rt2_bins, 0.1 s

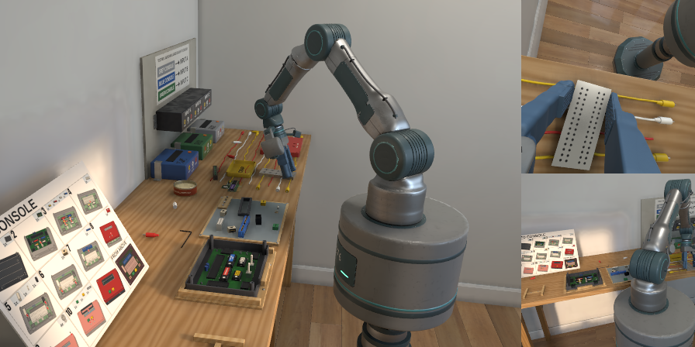R 195 -502 12, -27 23 -94, 46 88 8, 54. Base. Camera 675 1180 660, -21 -91 -35, -98 21 4

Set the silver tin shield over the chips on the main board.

0 128 128 132 128 128 128 127 128 128 128
